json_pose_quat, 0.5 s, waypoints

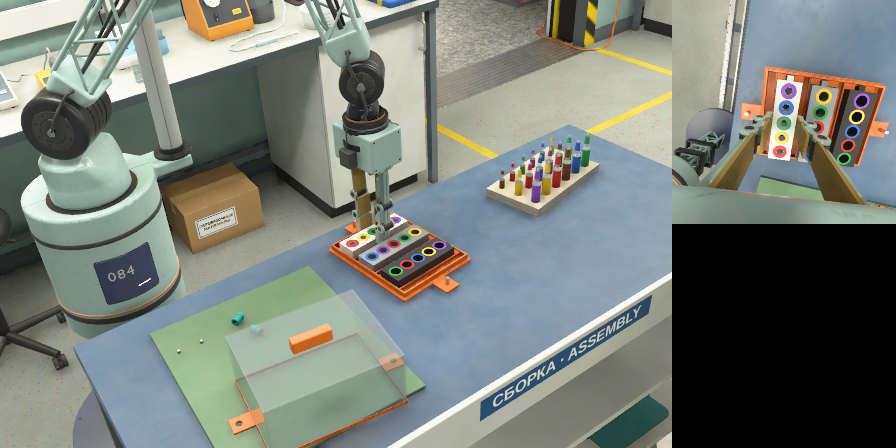R 427 464 47, 1 -1 -100, 99 10 1, 43. Base. Camera 1498 -234 930, -72 41 -56, 54 83 -9
{"arm": {"position": [0.427, 0.464, 0.047], "rotation": [0.007, 0.670, 0.742, 0.002], "gripper": 0.043}, "base": [0.000, 0.000, 0.000]}

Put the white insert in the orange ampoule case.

{"arm": {"gripper": 0.058}}
